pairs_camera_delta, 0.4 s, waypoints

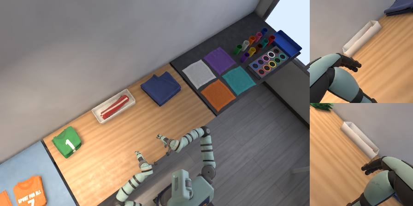R 53 308 1726, -19 37 91, -64 -75 17, 81, tips 12 -10 103, 18 89 104, 3 89 105. L -106 418 1668, -3 26 97, 57 80 -19, 81, tips 13 11 103, 18 -89 104, 3 -89 105. Base. Camera 2662, 5 -39 -92

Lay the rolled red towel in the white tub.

R: position x=+1 y=+0 z=-1 rotation rx=+0.1 ry=-0.1 rz=+0.0 thumb thumb_x=+0 thumb_y=+0 thumb_z=+0 index index_x=+0 index_y=+0 index_z=+0 middle middle_x=+0 middle_y=+0 middle_z=+0 | L: position x=+2 y=+1 z=-3 rotation rx=-0.3 ry=+0.1 rz=+0.0 thumb thumb_x=+0 thumb_y=+0 thumb_z=+0 index index_x=+0 index_y=+0 index_z=+0 middle middle_x=+0 middle_y=+0 middle_z=+0
